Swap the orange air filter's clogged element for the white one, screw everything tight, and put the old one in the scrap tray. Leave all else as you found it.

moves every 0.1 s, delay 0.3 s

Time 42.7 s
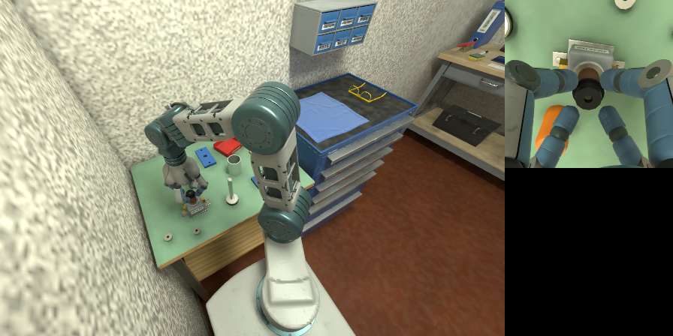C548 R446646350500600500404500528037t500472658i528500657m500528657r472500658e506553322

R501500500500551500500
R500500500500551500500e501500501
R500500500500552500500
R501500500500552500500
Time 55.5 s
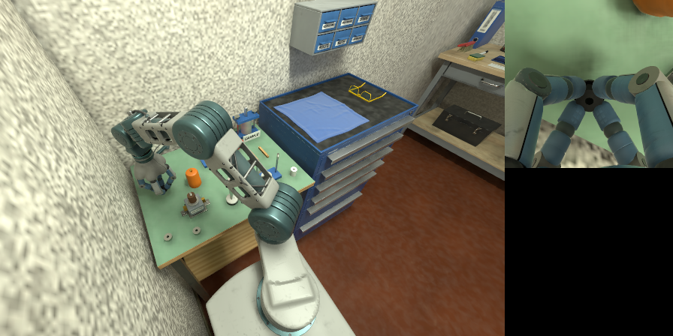C548 R414662364501600500535500406018t500482657i518500657m500520657r481500658e473570335

hold
hold
hold
Rt500518490i474500484m499471482r528500482
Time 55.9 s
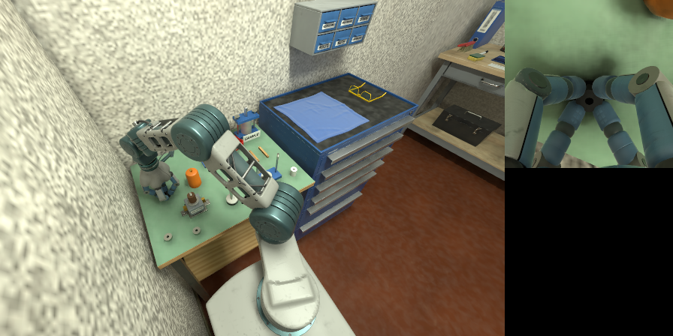C548 R414668364500600500535500406018t500482657i518500657m500520657r481500658e472571336

Rt500506497i491500495m500490495r510500495
Rt500499500i501500500m500501500r499500500
Rt500497500i503500500m500503500r497500500
Rt500495500i505500500m500505500r495500500
Rt500489499i510500500m500510499r490500499
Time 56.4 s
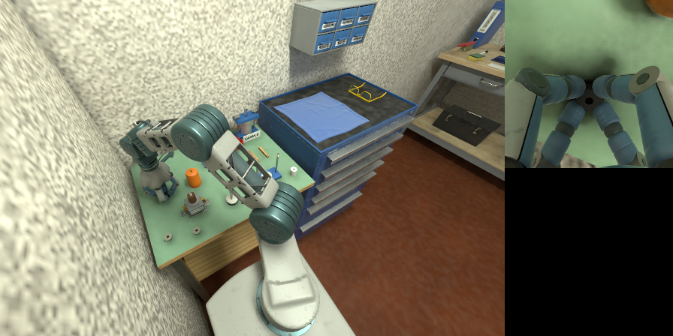C548 R414668364500600500535500406021t500481658i520500657m500521658r480500658e472571336

Rr492500499
Rt500495500i505500501m500504500r495500500
R500498500i501500500r499500500
R500489500500501500500
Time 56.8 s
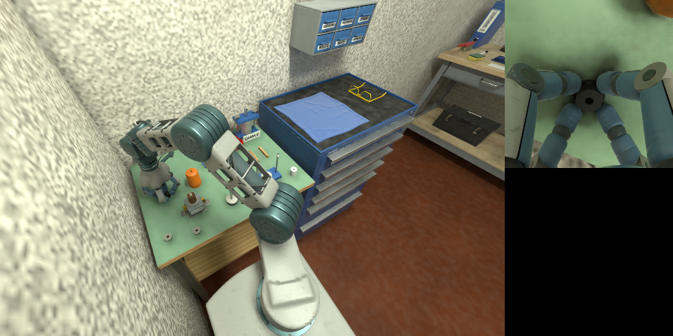C548 R414668364500600500535500406038t500472657i528500657m500529657r472500657e472571336

R500478500
R501463500500501500500
R503451499501502500500t500498500i502500500m500502500r498500500
R512446495503505502500
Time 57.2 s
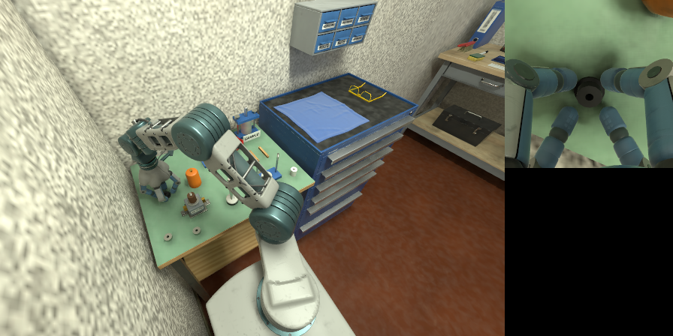C548 R414663364500600500534500406039t500471658i529500657m500529657r471500657e474570335

R524450489505509505500
R539466483507512508500
R549483478508514511500
R551495477508514512500
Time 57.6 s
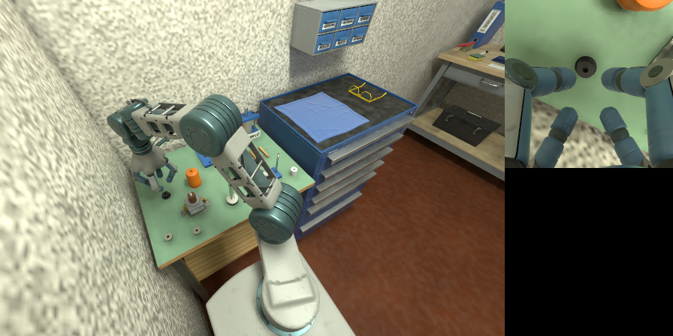C548 R419642362495600504527505404043t500469658i531500657m500531657r469500657e486560329

R548501479508513511500
R538509483506510508500
R527516488504507506500
R514524494
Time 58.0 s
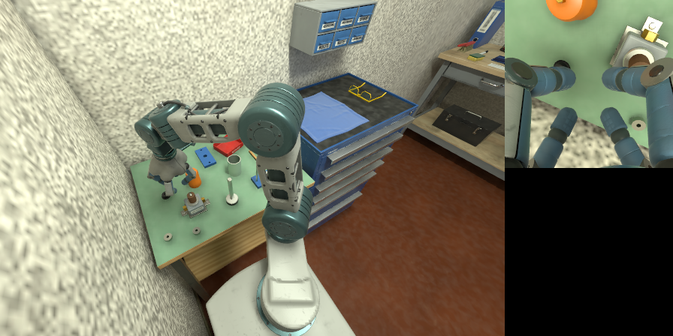C548 R439638353480596519505520402043t500469658i531500657m500531657r469500657e515551319

R505529498500501501500
R500526499
R500518499t500506500i494500500m500494500r506500500
R501509500t500513500i488500500m500488500r512500500
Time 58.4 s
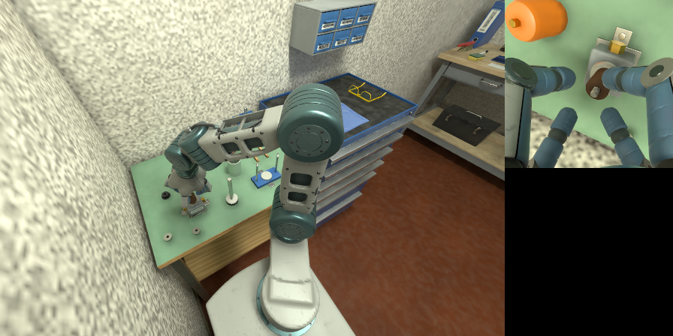C548 R446647350476594524497524403043t500469658i531500657m500531657r469500657e522551317

R500503500m500488500r512500500
Rt500511500i488500500m500488500r512500500
Rt500503498i496500498m500496498r504500498
Rt500506496i492500495m500491495r508500495
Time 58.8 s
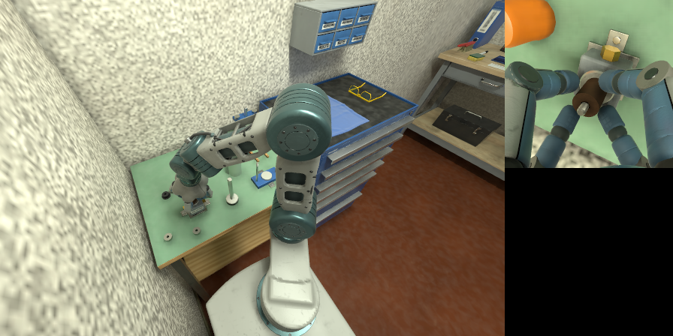C548 R446652350476594524497524403025t500479658i522500658m500523658r478500658e519551317

Rt500509494i487500492m500486491r513500492
Rt500508495r512500493
Ri488500494m500487493
R500500500t500507497m500488494r510500495
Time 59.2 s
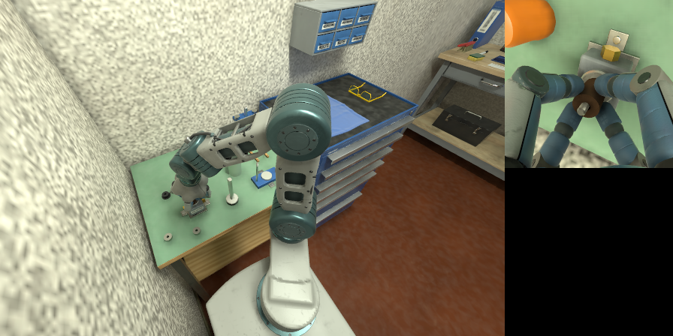C548 R446652350476594524497524403022t500481657i521500657m500521657r480500657e519551317

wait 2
R500488500
R500475500
R501459502
R501449507
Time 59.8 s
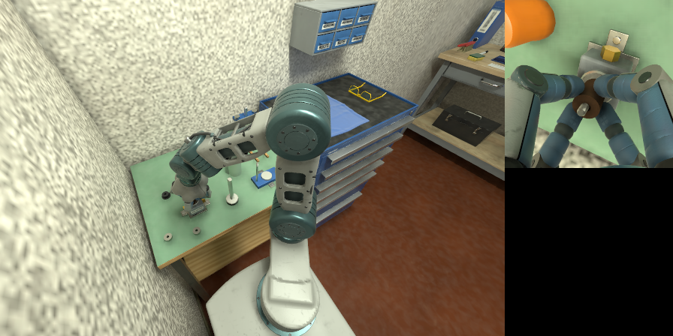C548 R446652350476594524497524403021t500481657i520500657m500521657r480500656e520551317

R506451522500502499500
R511461538499503499500
R515478552499504499500
R518491559500504500500
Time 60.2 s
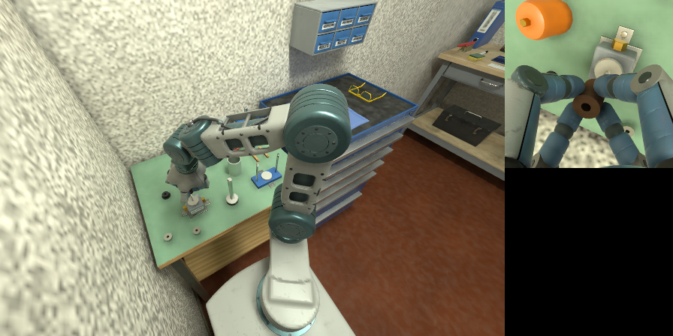C548 R446634352476594524497524403021t500481657i520500657m500521657r480500656e527551316

R518498561500504500500e491503518
R518500561500505500500e490505524
R519501562500505500500
R518500561501504500500
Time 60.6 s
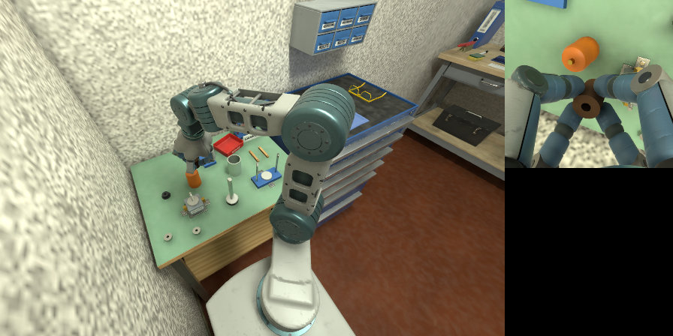C548 R453626374478595524492523403021t500481657i520500657m500521657r480500656e525551320

R518500561501504500500
R518500561501505500500
R518503561501505500500
R517507558501504500500
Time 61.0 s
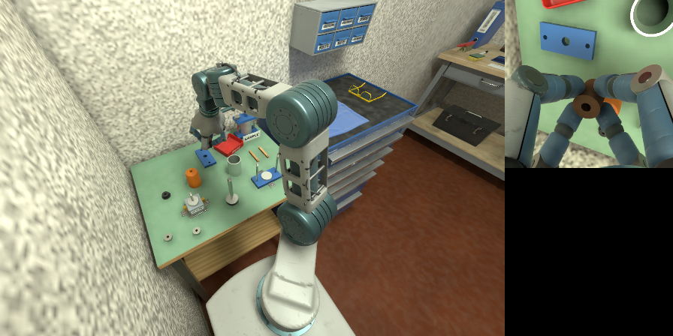C548 R461626401480595525486522404021t500481657i520500657m500521657r480500656e520555332

R514520547501504500500
R510533535
R504539520501502501500
R501538510
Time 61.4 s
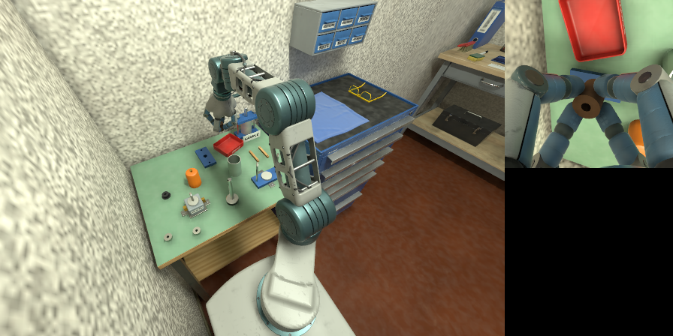C548 R468628426482595526480522405021t500481657i520500657m500521657r480500656e515562348

R500529503
R499520499
R499510498
hold
